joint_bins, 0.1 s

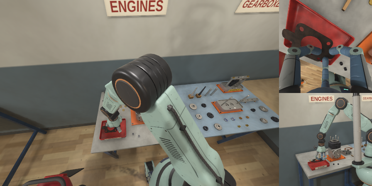R joints -43 36 112 -6 26 140, 322 329 60, 0 4 -100, -3 -100 -4, 23, tips 0 -20 132, 17 9 132, -16 9 132. Torso joints 296. Base. Head -8 50. Camera 47 199 744, 64 -9 -77, -14 -99 0

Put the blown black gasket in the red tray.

128 132 127 127 125 128 15 128 128 128 128 128 128 128 128 128 128 128 128 128 128 128
